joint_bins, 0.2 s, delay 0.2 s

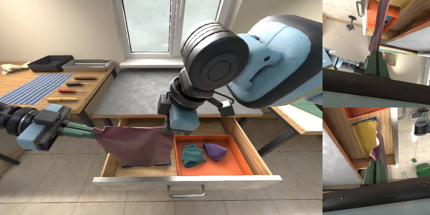R joints 135 25 -77 118 97 -87 4, 426 -17 361, 13 24 -96, -99 0 -13, 3. L joints 125 83 -90 126 -39 48 116, 420 204 342, 8 -88 -47, 100 7 3, 3. Torso joints 259. Base. Head 0 43. Camera 241 0 612, 73 0 -68, 0 -100 0

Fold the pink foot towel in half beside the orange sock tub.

124 129 126 130 125 130 130 1 123 130 126 129 128 125 122 0 128 128 128 128 128 128
